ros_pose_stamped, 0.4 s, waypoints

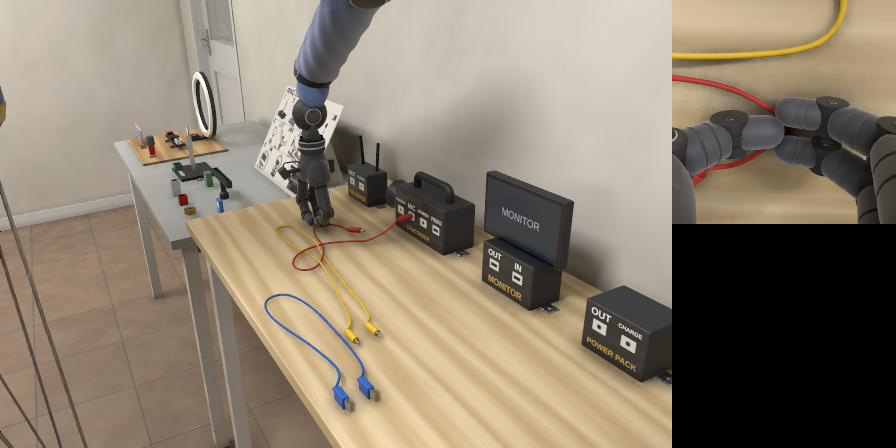R 735 -328 6, -1 0 -100, 61 80 -1, 0, tips 0 -12 156, 15 4 158, -15 4 158. Base. Camera -352 -1015 558, 79 46 -40, 48 -87 -5
pose: {position: {x: 0.7353, y: -0.3280, z: 0.0057}, orientation: {x: -0.320, y: -0.948, z: 0.004, w: 0.003}}
gripper: {position: 0.0000}
thumb: {thumb_x: 0.0000, thumb_y: -0.0117, thumb_z: 0.1565}
index: {index_x: 0.0152, index_y: 0.0036, index_z: 0.1583}
middle: {middle_x: -0.0152, middle_y: 0.0043, middle_z: 0.1583}
base: {forward: 0.0000, left: 0.0000, turn_left: 0.000}

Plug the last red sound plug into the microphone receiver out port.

pose: {position: {x: 0.7346, y: -0.3285, z: 0.0061}, orientation: {x: -0.320, y: -0.947, z: 0.003, w: 0.004}}
gripper: {position: 0.0252}
thumb: {thumb_x: 0.0000, thumb_y: -0.0247, thumb_z: 0.1585}
index: {index_x: 0.0152, index_y: 0.0236, index_z: 0.1603}
middle: {middle_x: -0.0152, middle_y: 0.0233, middle_z: 0.1603}
